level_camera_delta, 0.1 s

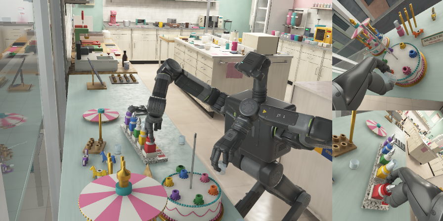R -47 617 1305, -1 100 0, -12 0 99, 30, tips 6 23 123, 24 65 125, 7 70 125, -10 43 56, -22 42 51. L 223 561 979, 0 100 0, 78 0 62, 26, tips 15 -27 124, 24 -67 125, 6 -68 125, -10 -43 56, -22 -41 51. Base. Camera 724, 2 35 94, 100 -5 0

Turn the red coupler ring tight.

R502501500500506498485t518518496i498495498m498487495r500500500l500500500 L500500500500500500485t501482495i499508498m500510496r500500500l501500500 B500500500
